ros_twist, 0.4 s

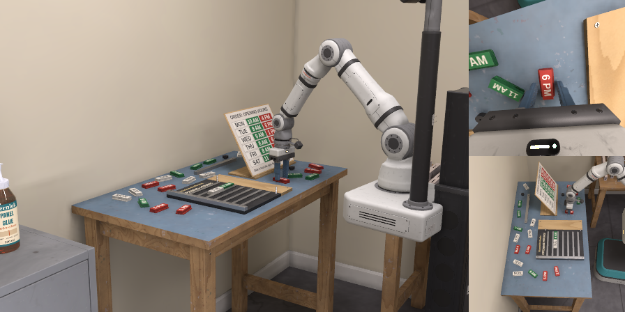R 592 -36 23, 1 0 -100, 1 100 0, 40. Base. Camera -816 1811 669, 65 -72 -24, -74 -67 0

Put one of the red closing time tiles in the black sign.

twist: {linear: {x: 0.001, y: 0.000, z: -0.005}, angular: {x: 0.00, y: 0.00, z: 0.00}}
gripper: {position: 0.000}
cmd_vel: {linear: {x: 0.000, y: 0.000}, angular: {z: 0.000}}
